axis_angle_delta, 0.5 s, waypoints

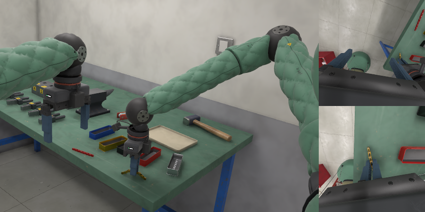R 650 -355 25, 0 0 -100, 28 -96 0, 6. L 728 -138 211, 0 0 -100, 0 -100 0, 110. Camera 171 356 540, 48 -82 -31, -84 -53 11

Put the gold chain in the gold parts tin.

right position: 5.8 -3.7 6.8; rotation: 0.00 0.00 1.00 20.7; gripper: 0.0
left position: -0.1 0.1 0.1; rotation: -0.56 -0.82 0.10 0.1
